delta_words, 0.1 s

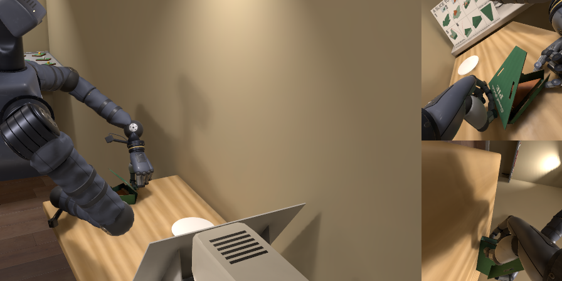R -339 900 1504, 72 50 47, -54 -1 84, 10, tips 15 30 124, 15 67 126, 7 43 73, -10 40 65, -22 39 59. L -224 891 1577, -12 99 -8, -54 1 84, 0, tips 17 -39 105, 20 -51 106, 7 -44 68, -10 -41 61, -22 -40 55. Camera 926, 2 39 92, 100 -6 0

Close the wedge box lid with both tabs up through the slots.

R right 0 close 2t501501500i500498500m500500499r500500500l500500500 L left 1 down 3 tipaway 0 open 1t500498500i500501500m500500499r500500499l501500499
